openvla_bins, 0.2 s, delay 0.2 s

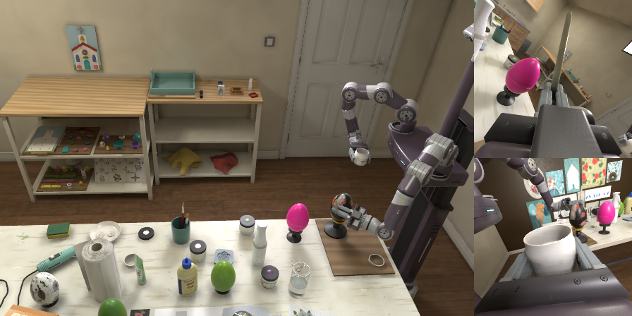R 663 7 2078, -8 61 -79, -100 -9 3, 73. L 435 222 1714, -82 -37 43, 51 -82 28, 10. Base. Camera 1407, 5 -80 -59

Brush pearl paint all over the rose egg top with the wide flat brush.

128 128 128 128 128 128 172 131 124 132 128 128 129 0 128 128 128
